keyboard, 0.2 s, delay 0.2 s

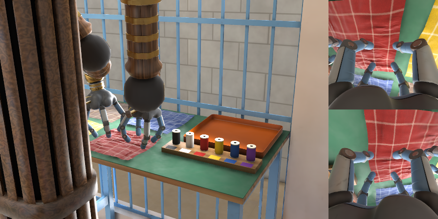R -105 602 1380, -16 98 10, -23 -13 96, 80, tips 0 -50 179, 50 0 179, 0 50 179, -50 0 179. L -252 603 1469, 16 98 -9, -96 14 -25, 80, tips 0 50 179, 50 0 179, 0 -50 179, -49 0 179. Base. Camera 618, -1 33 94, 100 2 0

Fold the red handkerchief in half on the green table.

R> a2 r1 s3 k2 l2 L> a1 r1 s4 i1 j2
